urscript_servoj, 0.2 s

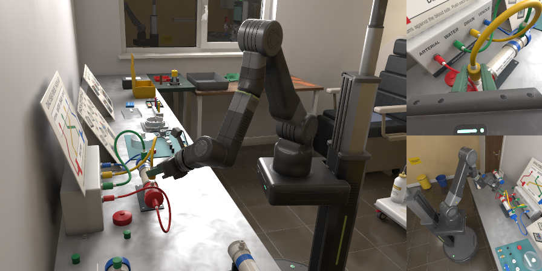R joints -42 46 103 -87 56 -35, 579 215 156, 74 -45 -50, -52 -85 -1, 22. Torso joints 506. Base. Camera 489 1223 663, -6 -93 -36, -100 5 3
servoj([-0.7335, 0.8040, 1.7997, -1.5213, 0.9768, -0.6169])
rq_move(204)
set_torso([0.506])
set_base([0.000, 0.000, 0.0000])

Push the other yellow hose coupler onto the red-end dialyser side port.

servoj([-0.7324, 0.8112, 1.7999, -1.5231, 0.9785, -0.6091])
rq_move(255)
